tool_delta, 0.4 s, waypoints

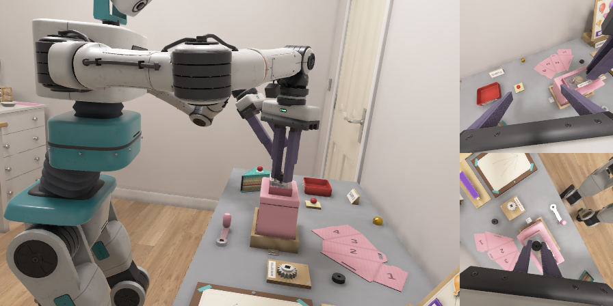R 141 230 757, 0 100 0, -68 0 74, 24. L 159 203 944, 59 76 -25, -38 0 -92, 128. Base. Camera 396, 2 24 97, 100 -8 0

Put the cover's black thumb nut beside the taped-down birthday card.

R510499473500500517477 L500500500 B500500500
